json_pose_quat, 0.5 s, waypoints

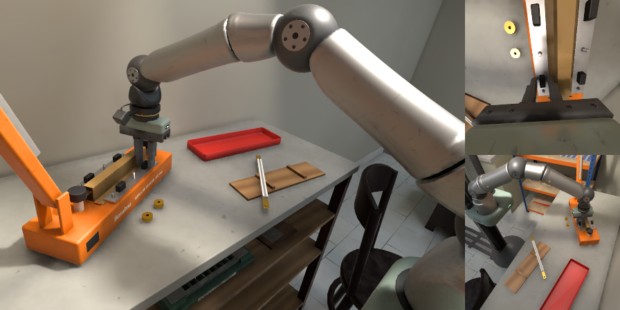R 700 145 87, 0 0 -100, 85 52 0, 22. Base. Camera 107 484 465, 59 -67 -45, -70 -71 13
{"arm": {"position": [0.700, 0.145, 0.087], "rotation": [0.001, -0.488, -0.873, 0.000], "gripper": 0.022}, "base": [0.000, 0.000, 0.000]}

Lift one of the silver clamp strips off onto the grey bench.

{"arm": {"position": [0.700, 0.145, 0.081], "gripper": 0.000}}
